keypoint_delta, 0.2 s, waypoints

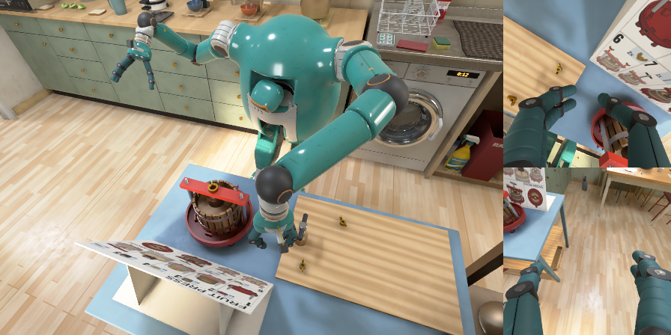R -480 517 948, -26 65 -72, -96 -16 21, 126, tips 0 -75 146, 12 74 147, -12 74 147. L 25 626 319, 0 100 1, -99 0 -16, 31, tips 0 25 146, 12 -24 147, -12 -24 147. Base. Camera 1581, -3 73 68, 100 5 0

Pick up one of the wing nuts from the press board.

R500500500 L541520501495501509505501493t500500500i500500500m500500500 B500500500
